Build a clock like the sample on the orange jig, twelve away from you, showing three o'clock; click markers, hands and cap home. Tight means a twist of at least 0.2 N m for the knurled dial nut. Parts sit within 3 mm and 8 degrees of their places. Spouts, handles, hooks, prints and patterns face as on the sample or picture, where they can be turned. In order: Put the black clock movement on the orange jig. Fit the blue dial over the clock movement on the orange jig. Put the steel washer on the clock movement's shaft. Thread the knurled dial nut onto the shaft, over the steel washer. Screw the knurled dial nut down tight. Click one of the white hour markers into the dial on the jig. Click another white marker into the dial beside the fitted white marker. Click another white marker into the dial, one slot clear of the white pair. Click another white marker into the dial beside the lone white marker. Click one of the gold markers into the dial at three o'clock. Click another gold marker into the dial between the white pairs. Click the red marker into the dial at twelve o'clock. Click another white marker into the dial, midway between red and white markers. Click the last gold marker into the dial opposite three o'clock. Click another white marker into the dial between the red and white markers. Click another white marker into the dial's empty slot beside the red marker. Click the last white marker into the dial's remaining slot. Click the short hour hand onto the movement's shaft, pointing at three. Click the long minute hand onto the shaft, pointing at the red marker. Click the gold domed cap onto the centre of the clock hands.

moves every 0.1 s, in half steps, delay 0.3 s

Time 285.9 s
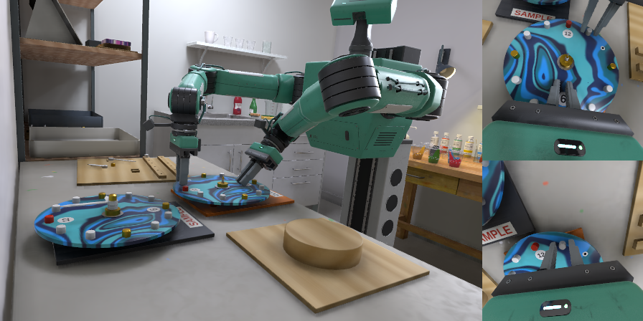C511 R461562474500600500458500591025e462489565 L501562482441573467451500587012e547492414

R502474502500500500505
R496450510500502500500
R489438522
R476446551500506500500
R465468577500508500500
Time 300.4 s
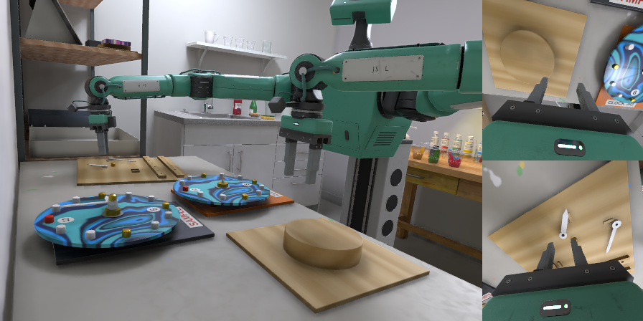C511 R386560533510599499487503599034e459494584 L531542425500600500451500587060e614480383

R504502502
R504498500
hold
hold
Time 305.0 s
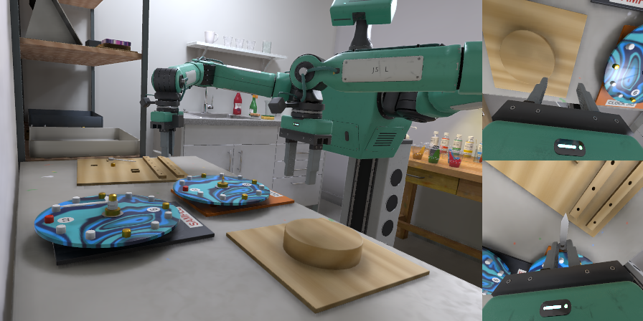C511 R448550498503600500537499593017e459481590 L531542425500600500451500587060e614480383

R596498448500522502500
R592498450500522502500
R582500457500520502500e514492435
R569504463500516500500e514496441
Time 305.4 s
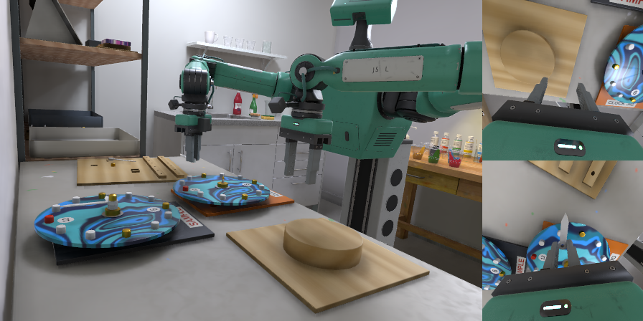C511 R468550486501600500552499586017e460480579 L531542425500600500451500587060e614480383

R547510476500510500500
R526516489498506500500
R508512500
hold
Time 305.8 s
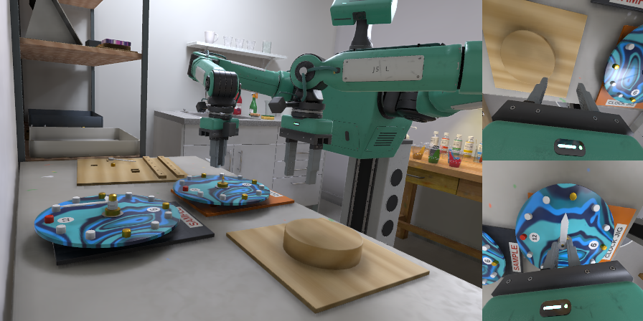C511 R484550478500600501562500578017e463478566 L531542425500600500451500587060e614480383

R500500502
hold
hold
hold
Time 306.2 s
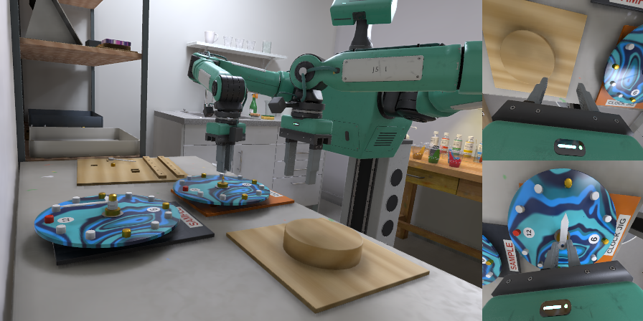C511 R489553475500600500565500576017e463479563 L531542425500600500451500587060e614480383

hold
R498498504
R498498504
hold
hold
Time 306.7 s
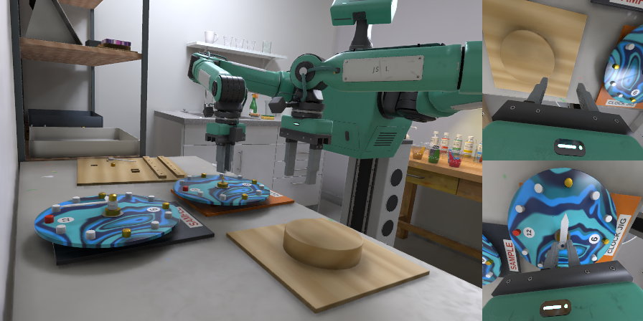C511 R489553475500600500565500576017e463479563 L531542425500600500451500587060e614480383

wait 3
R502504502500504500500
R502510502500506500500
R502516502
R502520502500502500500
R502522504
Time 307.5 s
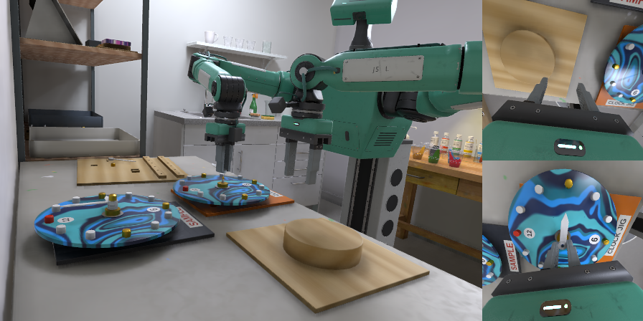C511 R489553475500600500566500575017e463480563 L531542425500600500451500587060e614480383

R500520504
R500516502
R500518502 L500498502
hold
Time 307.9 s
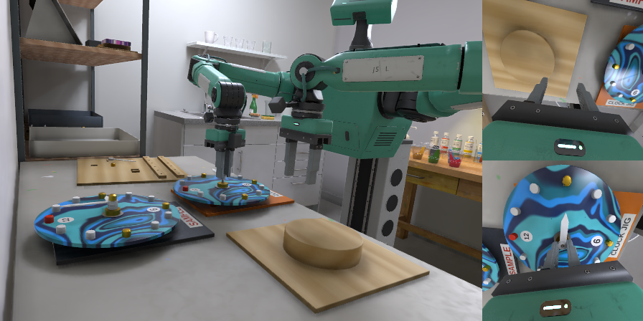C511 R489557475500600500568500574017e463482562 L531542425500600500451500587060e614480383

hold
R500514502
R500508502
R500504502
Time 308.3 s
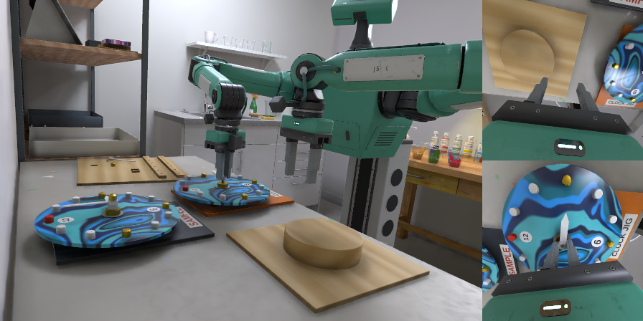C511 R489558475500600500568501574017e463482562 L531542425500600500451500587060e614480383

R500502502
R498500502
R496500500
hold
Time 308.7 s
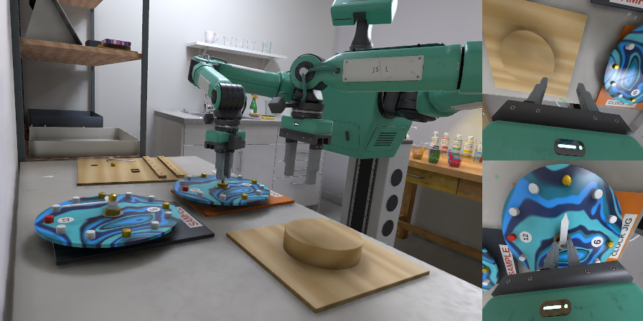C511 R489558475500600500568500574017e463482562 L531542425500600500451500587060e614480383

R500500498
R504500500
R506500502
R506500506
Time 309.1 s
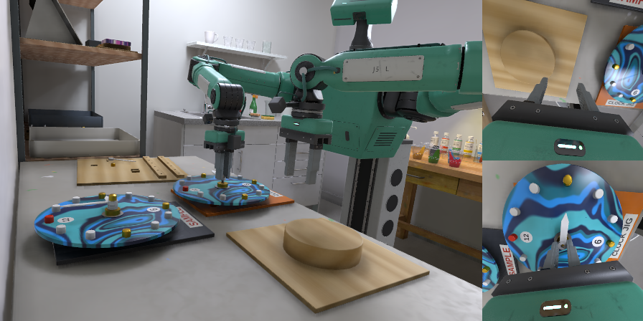C511 R489558475500600500568500574017e463482562 L531542425500600500451500587060e614480383

R504498508
R500498510
R498498508
R496500506
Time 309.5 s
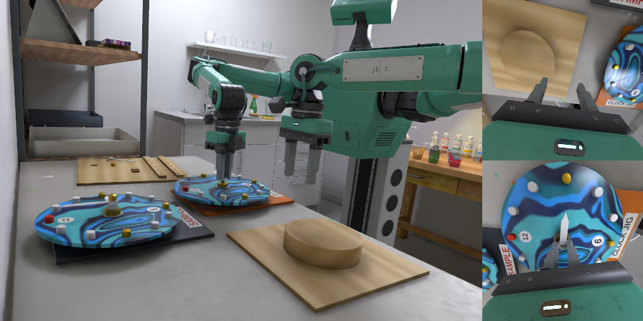C511 R489558475500600500568500574017e463482562 L531542425500600500451500587060e614480383

R494500504
R494500502
R496500500
R500500500
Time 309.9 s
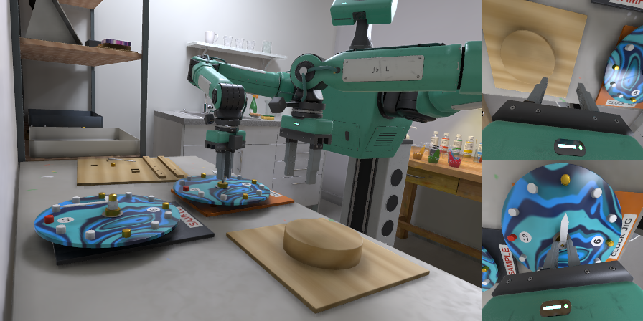C511 R489558475500600500567500574017e463482563 L531542425500600500451500587060e614480383

R502500502
hold
hold
hold
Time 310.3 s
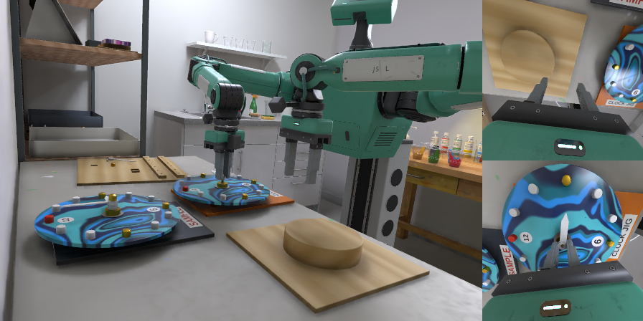C511 R489558475500600500568500574017e463482563 L531542425500600500451500587060e614480383

hold
R500500500
R498500498
R502500496
R506500498
R506500502
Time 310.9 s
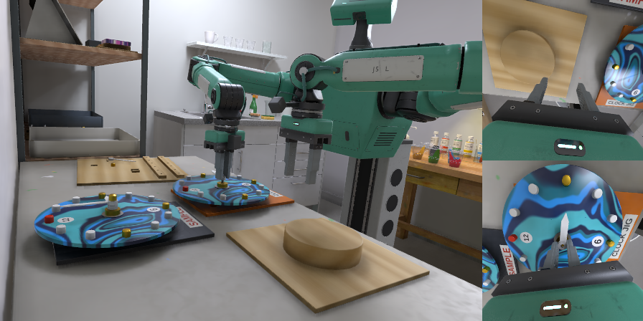C511 R488558475500600500568500574017e463482563 L531542425500600500451500587060e614480383

R506500506
R504498510
R502498512
R498498510
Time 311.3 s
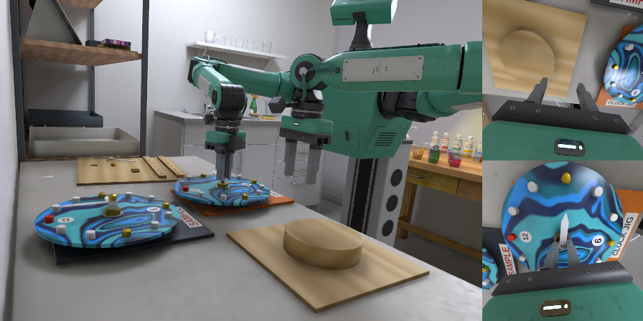C511 R489558474500600500568500574017e463483562 L531542425500600500451500587060e614480383

R494500508
R492500504
R492500500
R494500498
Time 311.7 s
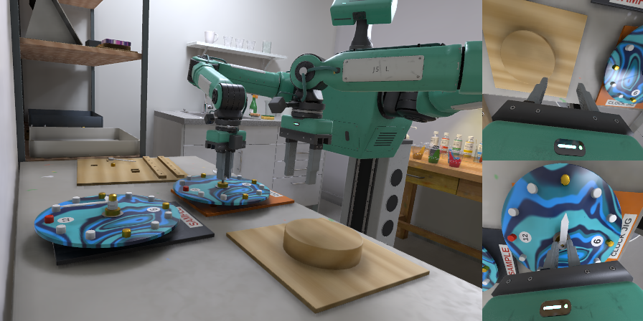C511 R489558475500600499568501574017e463482563 L531542425500600500451500587060e614480383

R498500498
R502500500
R504500504
hold
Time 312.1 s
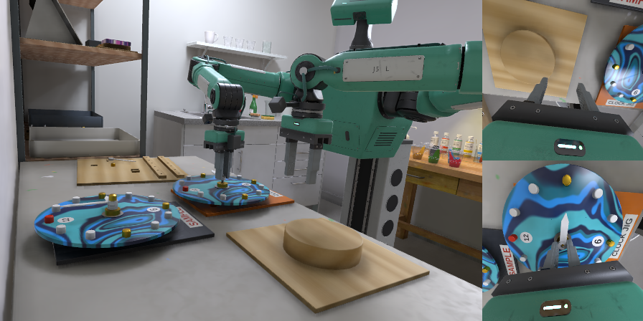C511 R488558475500600500568500574017e463483563 L531542425500600500451500587060e614480383

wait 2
R500504502
R500508502
R500512504
R500510504
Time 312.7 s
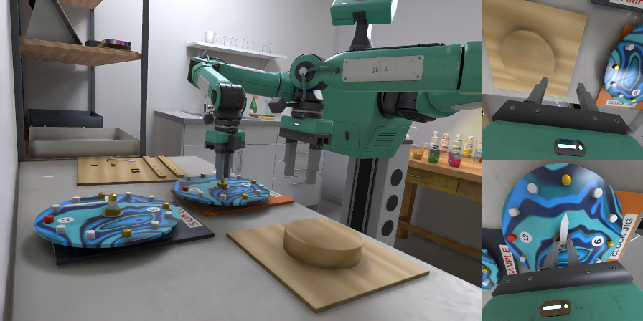C511 R489558475500600500568500574017e463483563 L531542425500600500451500587060e614480383

hold
hold
R500508504
R500512504
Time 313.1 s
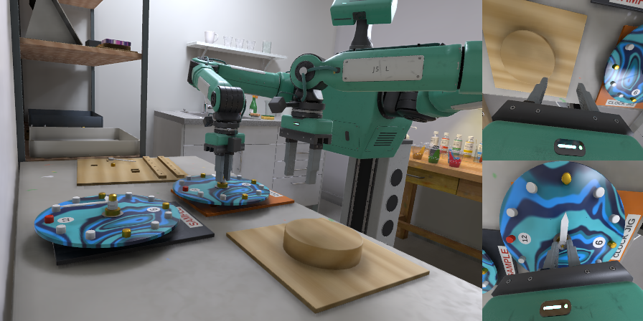C511 R489560475500600499568500574017e463484563 L531542425500600500451500587060e614480383

R500514504
R500516504
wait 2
R500510504
R500504504
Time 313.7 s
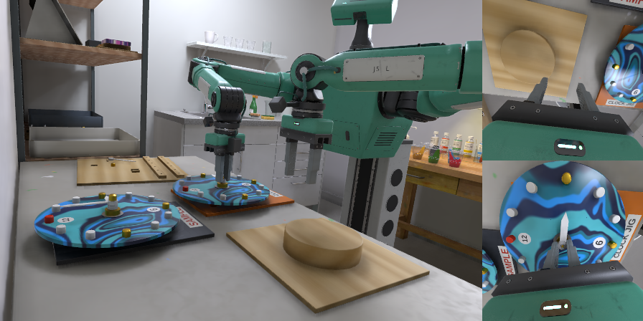C511 R489560475500600499568501574017e463484562 L531542425500600500451500587060e614480383

R500498504
R500494504
hold
R500494504
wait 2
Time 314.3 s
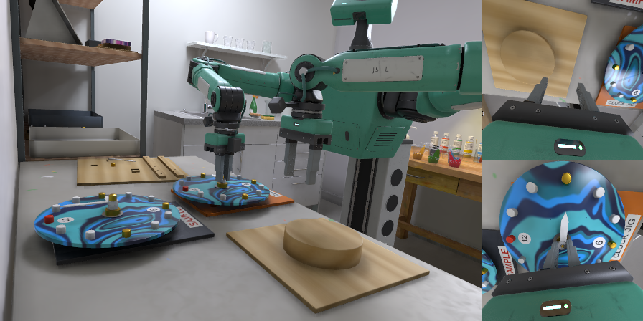C511 R489559475500600500568500574017e463484563 L531542425500600500451500587060e614480383

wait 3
R500494502
R500490502
R500488502
R500492504
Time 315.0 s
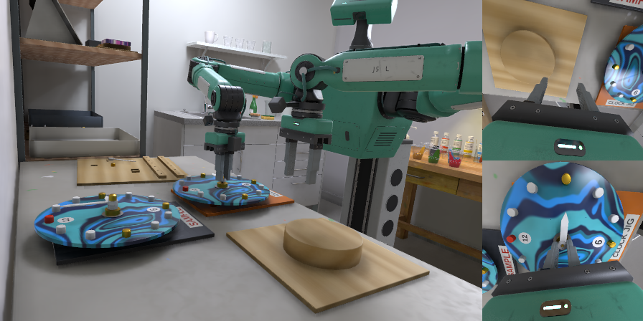C511 R489559475500600500568500574017e463483563 L531542425500600500451500587060e614480383

R502500502e502494496
R502508502e502500494
R500510502
R500510504
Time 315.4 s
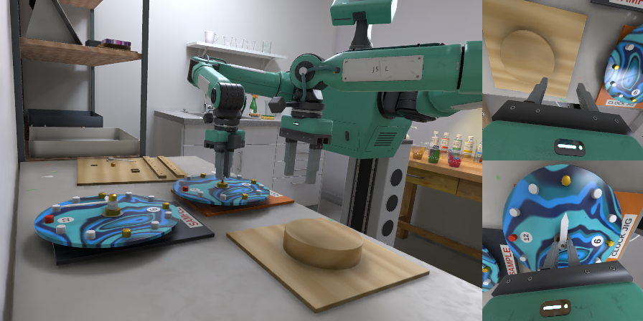C511 R489557475500600500568500574017e463483563 L531542425500600500451500587060e614480383

R500506502
hold
hold
R500500504
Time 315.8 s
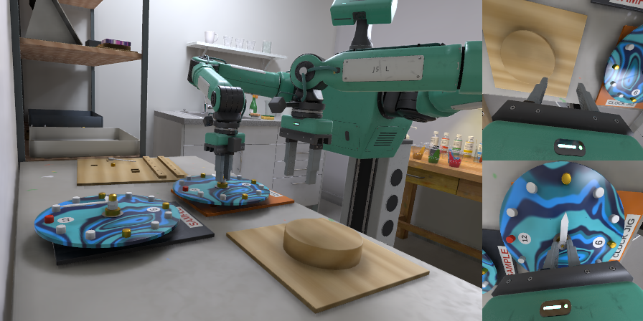C511 R489560475500600500568500574017e463483562 L531542425500600500451500587060e614480383

R500498504500500500512
hold
hold
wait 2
R502494502
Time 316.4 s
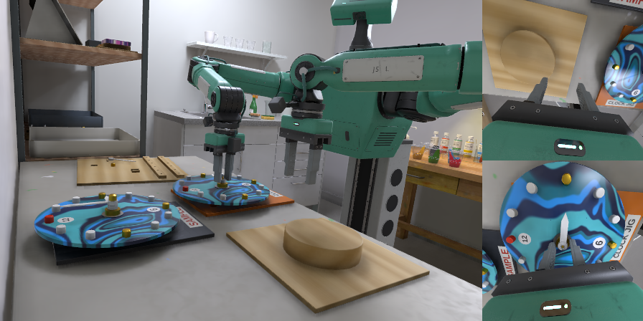C511 R489560475500600500568500574029e463483562 L531542425500600500451500587060e614480383

R502488502
R500486502
R500488502
R500492502
hold
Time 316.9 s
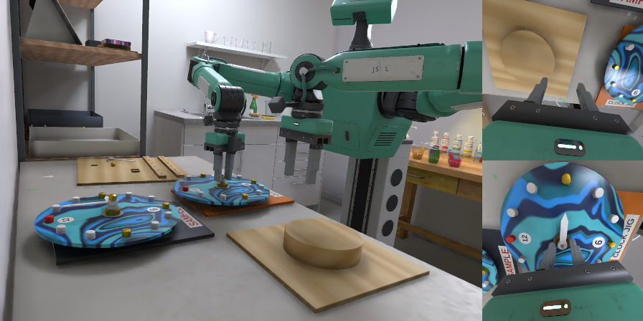C511 R489559475500600500568500574029e463482562 L531542425500600500451500587060e614480383

hold
R500498502500500500479
hold
hold
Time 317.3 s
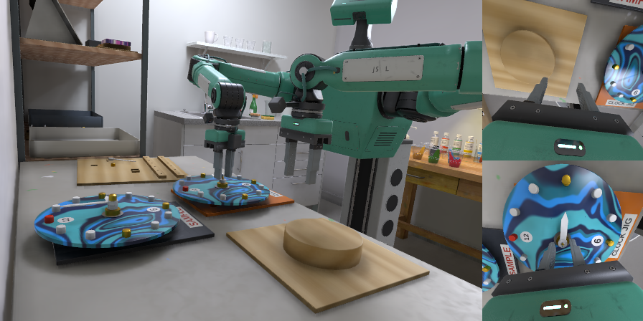C511 R489557475500600500568500574029e463482563 L531542425500600500451500587060e614480383

hold
R502502504
R502510504
R500518502
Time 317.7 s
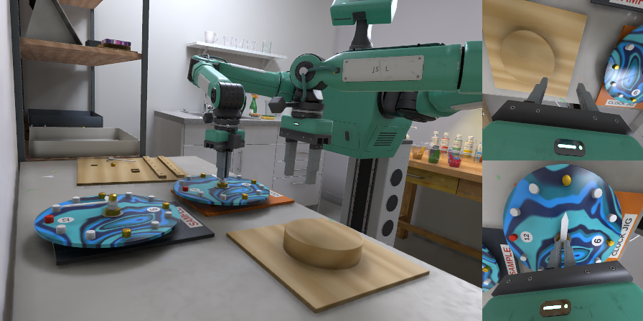C511 R489557475500600500568500574006e463482562 L531542425500600500451500587060e614480383

R500522502
R500530502
R500536502
R500538502
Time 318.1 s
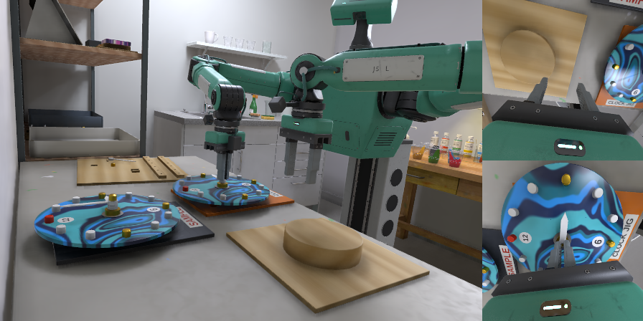C511 R489558475500600500568500574006e463482562 L531542425500600500451500587060e614480383

hold
hold
hold
hold
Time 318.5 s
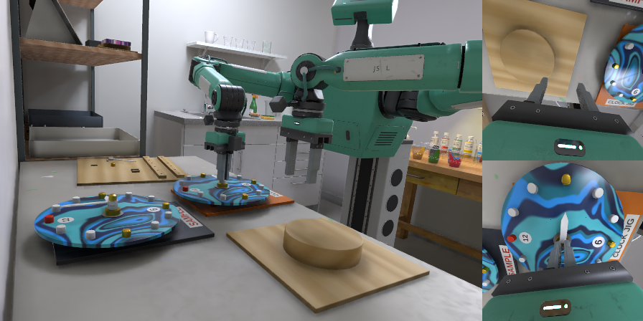C511 R489559475499600500568501574007e463483562 L531542425500600500451500587060e613480383

R500526502
R500512502
R500490502
R498466504500500500518
R489450514498498500500
R475452529498494502500
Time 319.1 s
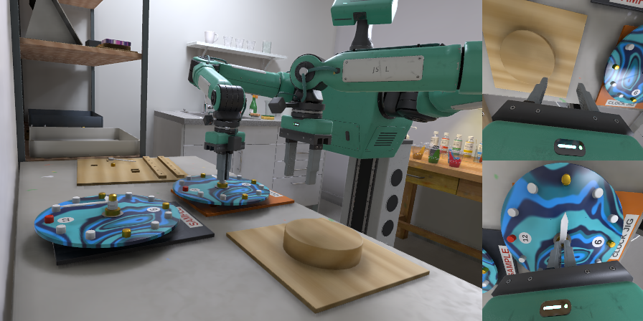C511 R489559475500600500568500574007e463483562 L531542425500600500451500587060e613480383

R450472550500488502500
R428486565500484502500
R417496573500482500500e487498581
R415498575500482500500
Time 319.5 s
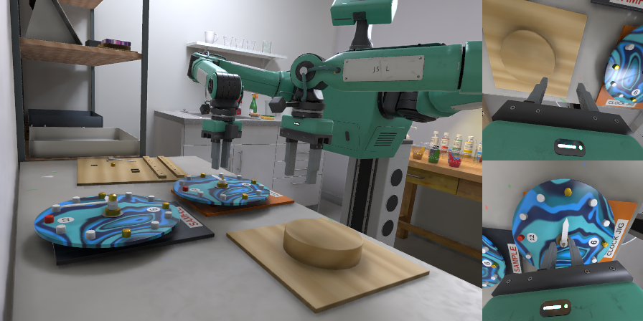C511 R485550478499600500565501576025e462479566 L531542425500600500451500587060e614480383

R417498575500482502500
R419500577500482502500
R417500577500482502500
R415500575500482502500
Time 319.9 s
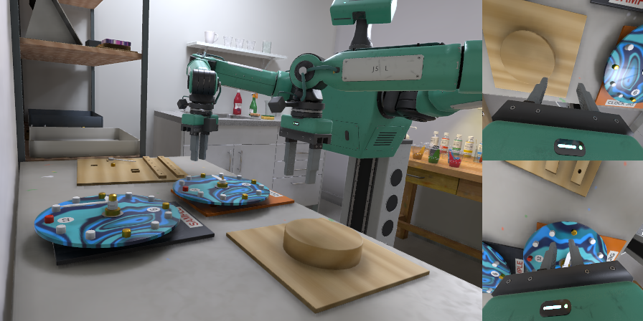C511 R467549493499600500555501583025e460478583 L530542425500600500451500587060e614480383

R417500575500482502500e506500560
R417498575502484502500e506504554
R417496573500482502500e508504554
R417498573500482502500
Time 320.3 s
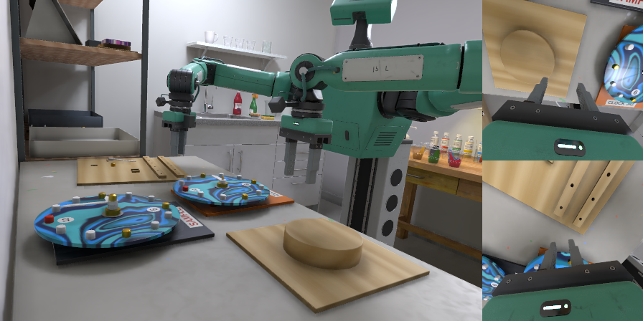C511 R449550509498600500543501590025e460480599 L531542425500600500451500587060e614480383

R417500575500482504500
R417498575502482504500
R419498573502482502500
R417498573500482502500
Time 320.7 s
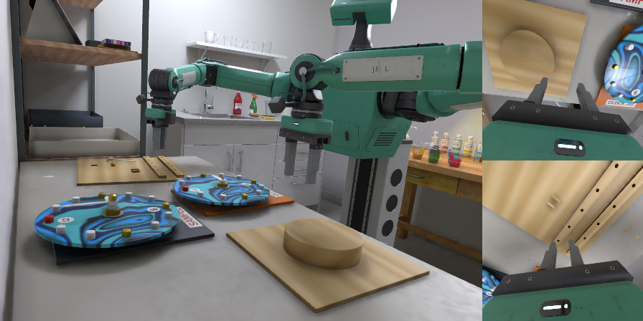C511 R434550522497600499533501594025e461480611 L531542425500600500451500587060e614480383

R417498573500482502500
R417498573500482504500
R417498571502482504500e500502502
R417500573502482504500e498502496
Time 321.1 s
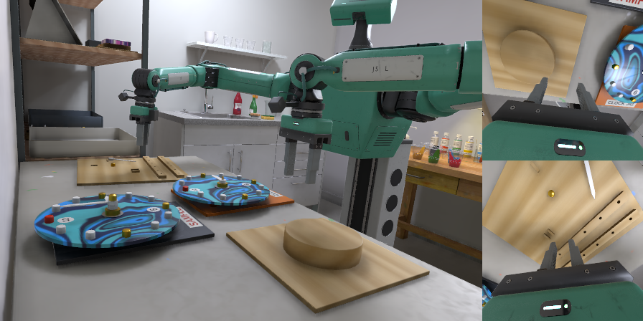C511 R416550537496600500520501598025e463483619 L530542425500600500451500587060e614480383

R423502569500484502500
R428512565500486502500
R446530548502488502500
R465548531502492502500
